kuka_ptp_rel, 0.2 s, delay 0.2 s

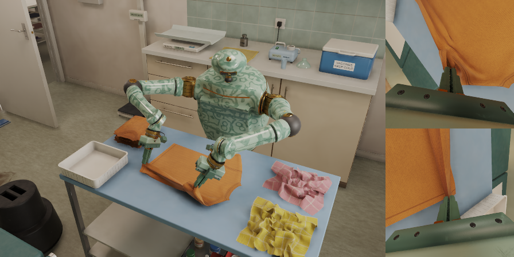R joints 120 46 -106 113 -139 85 -38, 608 -210 42, 50 -4 -87, 86 -7 50, 2. L joints 124 31 -110 79 -80 63 -128, 676 110 85, 24 -45 -86, -42 75 -51, 3. Torso joints 166. Base. Camera 1601 619 1001, -74 -42 -52, -49 87 -2

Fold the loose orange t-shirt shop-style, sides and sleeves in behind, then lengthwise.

R: PTP_REL {A1 0.13, A2 0.12, A3 -0.04, A4 0.53, A5 -0.15, A6 0.24, A7 0.27}
R: GRIP(3.6)
L: PTP_REL {A1 0.61, A2 1.21, A3 -0.25, A4 2.71, A5 -0.70, A6 -0.70, A7 1.83}
L: GRIP(4.5)
